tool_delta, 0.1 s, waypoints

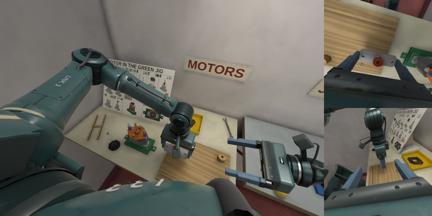R 204 356 167, -87 31 39, 41 0 91, 92. L 58 479 250, -1 100 0, -91 0 42, 99. Base. Head 24 44. Camera 556, 0 69 72, 100 0 0

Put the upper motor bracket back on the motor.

R500500500500500500500 L501573429501500501490 B500500500 E498496
